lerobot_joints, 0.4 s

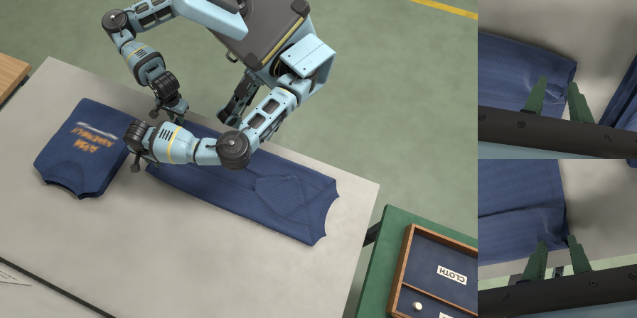R joints 111 21 -91 113 82 -89 67, 404 -32 853, 0 2 -100, 43 -90 -1, 31. L joints 115 15 -94 74 -92 84 -96, 579 59 851, 0 -1 -100, 42 -91 1, 32. Torso joints 381. Base. Camera 666 644 1980, -27 -31 -91, -76 65 0
{"right_j1.pos": 110.9, "right_j2.pos": 21.1, "right_j3.pos": -90.6, "right_j4.pos": 113.5, "right_j5.pos": 81.6, "right_j6.pos": -88.8, "right_j7.pos": 67.1, "right_grip.pos": 29, "left_j1.pos": 115.3, "left_j2.pos": 14.9, "left_j3.pos": -93.7, "left_j4.pos": 74.2, "left_j5.pos": -92.2, "left_j6.pos": 84.2, "left_j7.pos": -95.9, "left_grip.pos": 29, "t1.pos": 380.5, "forward.pos": 0.0, "left.pos": 0.0, "turn_left.pos": 0.0}

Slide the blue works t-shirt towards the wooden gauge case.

{"right_j1.pos": 108.8, "right_j2.pos": 23.5, "right_j3.pos": -89.7, "right_j4.pos": 112.8, "right_j5.pos": 82.0, "right_j6.pos": -85.9, "right_j7.pos": 64.1, "right_grip.pos": 44, "left_j1.pos": 115.0, "left_j2.pos": 9.7, "left_j3.pos": -95.1, "left_j4.pos": 66.6, "left_j5.pos": -92.0, "left_j6.pos": 86.7, "left_j7.pos": -98.2, "left_grip.pos": 43, "t1.pos": 380.5, "forward.pos": -0.2, "left.pos": 0.1, "turn_left.pos": 0.0}
